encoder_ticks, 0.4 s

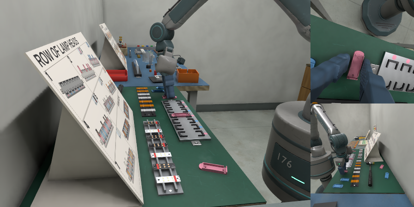R joints 54 41 93 6 61 -43, 364 -422 16, -7 24 -97, 26 94 22, 27. Torso joints 76. Base. Camera 783 357 310, -39 -85 -35, -91 40 2
2661,2510,3101,2112,2739,1563,27,76,0,0,2048

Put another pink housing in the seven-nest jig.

2661,2512,3102,2113,2737,1563,18,76,0,0,2048
